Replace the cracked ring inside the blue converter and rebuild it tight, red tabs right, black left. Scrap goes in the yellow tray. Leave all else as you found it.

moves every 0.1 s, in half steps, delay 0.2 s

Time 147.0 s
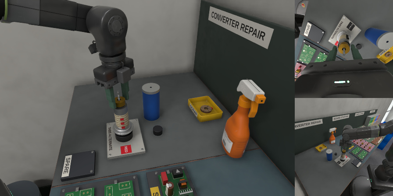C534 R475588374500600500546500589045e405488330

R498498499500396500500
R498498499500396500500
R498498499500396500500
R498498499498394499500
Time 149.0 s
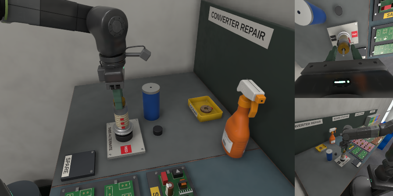C534 R475588374500600500518500402045e405488330

R498498499500478500500
hold
R498500499500500500460
R498500499500502500460
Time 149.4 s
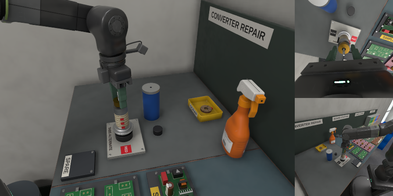C534 R475588374500600500553500415045e405488330

R498498499500500500460
R498498499
R498498499501500498490
R498498499501500498490
R498498499500500500490
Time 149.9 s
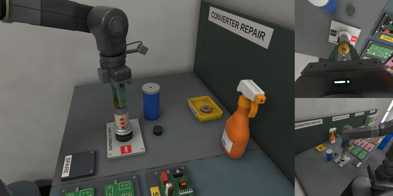C534 R475588374500600500553500415036e405488330

hold
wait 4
R498498499500546500500
R498498499500594500500
R498498499500610500500
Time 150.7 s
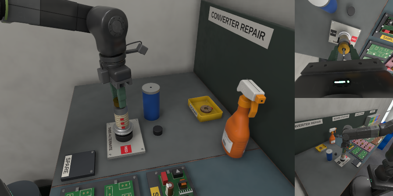C534 R475588374500600500550500413036e405488330

R498498499500610500500
R498498499500612500500
R498498499500612500500
R498498499500612500500
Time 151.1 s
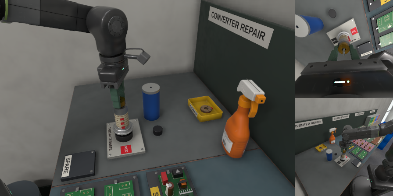C534 R475588374500600500471500404036e405488330

R498498499500612500500
R498498499500610500500
R498498499500604500500
R498498499500566500500
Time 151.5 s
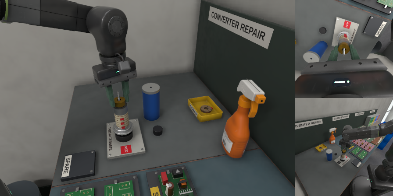C534 R475589374500600500410500457036e405488330

R498498499500524500500
hold
hold
R498498499500546500500
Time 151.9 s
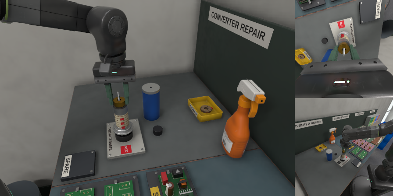C534 R475589374500600500400500495036e405488330

R498498499500592500500
R498498499500610500500
R498498499500610500500
R498498499500612500500
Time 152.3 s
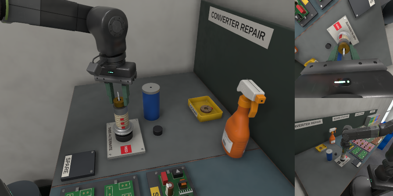C534 R475589374500600500408500538036e405488330

R498498499500604500500
R498498499500566500500
hold
hold
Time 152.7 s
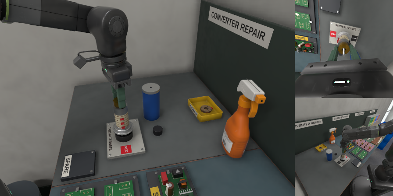C534 R475589374500600500460500591036e405488330

hold
R498498499500544500500
R498498499501578498500
R498498499501558498500
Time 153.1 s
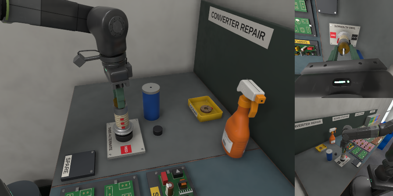C534 R475589374500600500467500594036e405488330

R498498499500522500500
hold
hold
R498498499500548500500
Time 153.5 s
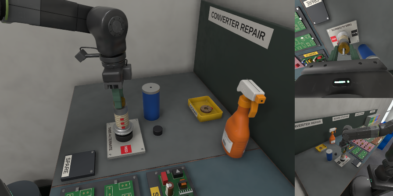C534 R475589374500600500501500600036e405488330

R498498499500594500500
R498498499500610500500
R498498499500612500500
R498498499500614500500
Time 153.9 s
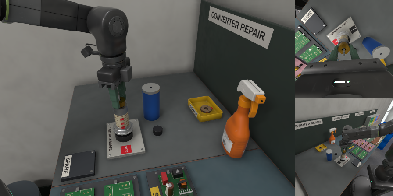C534 R475589374500600500543500590035e405488330

R498498499500608500500
R498498499500568500500
R498498499500528500500
hold
